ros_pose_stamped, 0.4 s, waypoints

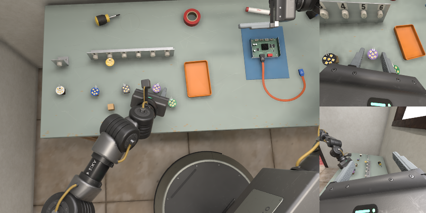R 457 -436 324, 71 70 -7, 67 -65 36, 110. L 518 -174 29, 29 -62 -73, -91 -42 0, 48. Camera 349 -4 964, 12 -14 -98, -74 -67 0
right_pose: {position: {x: 0.4566, y: -0.4364, z: 0.3238}, orientation: {x: -0.614, y: -0.397, z: -0.668, w: 0.137}}
right_gripper: {position: 0.1100}
left_pose: {position: {x: 0.5178, y: -0.1737, z: 0.0291}, orientation: {x: 0.785, y: -0.498, z: 0.310, w: 0.199}}
left_gripper: {position: 0.0480}

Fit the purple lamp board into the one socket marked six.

right_pose: {position: {x: 0.4565, y: -0.4365, z: 0.3238}, orientation: {x: -0.614, y: -0.398, z: -0.668, w: 0.137}}
left_pose: {position: {x: 0.5177, y: -0.1738, z: 0.0264}, orientation: {x: 0.785, y: -0.498, z: 0.311, w: 0.199}}
